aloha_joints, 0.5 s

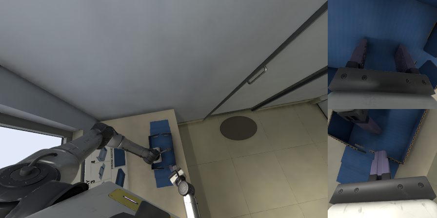R joints -29 11 -26 87 50 -26 106, 163 -57 64, 35 61 -71, 87 -49 1, 0. L joints 24 21 -105 78 0 -37 -128, 219 47 21, 21 -30 -93, -82 -58 0, 59. Torso joints 634. Base. Head 23 69. Camera 211 22 997, 33 14 -93, 39 -92 0
[0.413, 0.374, -1.841, 1.360, 0.006, -0.654, -2.230, 0.63, -0.505, 0.192, -0.453, 1.513, 0.874, -0.450, 1.843, 0.00, 0.634, 0.000, 0.000, 0.000, 0.405, 1.201]

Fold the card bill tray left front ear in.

[0.402, 0.359, -1.837, 1.319, -0.010, -0.623, -2.224, 0.63, -0.403, 0.153, -0.421, 1.474, 0.845, -0.533, 1.882, 0.00, 0.633, 0.000, 0.000, 0.000, 0.404, 1.200]
